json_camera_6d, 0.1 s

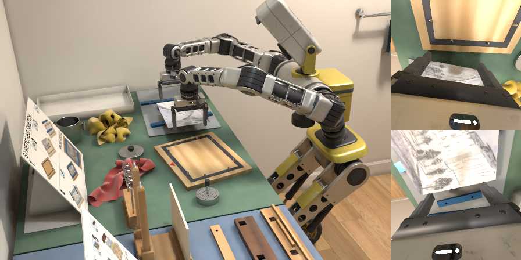R -87 -138 2120, 5 91 42, -97 15 -21, 110. L -21 -22 1896, 1 86 51, -97 14 -22, 110. Base. Camera 933, -3 -88 -47
{"right": {"position": [-0.087, -0.138, 2.120], "rotation": [0.256, 0.396, -0.882, -0.966, 0.148, -0.213], "gripper": 0.110}, "left": {"position": [-0.021, -0.022, 1.896], "rotation": [0.259, 0.493, -0.831, -0.966, 0.141, -0.217], "gripper": 0.110}, "base": [0.000, 0.000, 0.000]}

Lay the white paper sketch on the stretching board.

{"right": {"position": [-0.079, -0.114, 2.073], "rotation": [0.288, 0.384, -0.877, -0.956, 0.164, -0.243], "gripper": 0.110}, "left": {"position": [-0.005, -0.001, 1.855], "rotation": [0.293, 0.487, -0.822, -0.956, 0.166, -0.243], "gripper": 0.110}, "base": [0.000, 0.000, 0.000]}
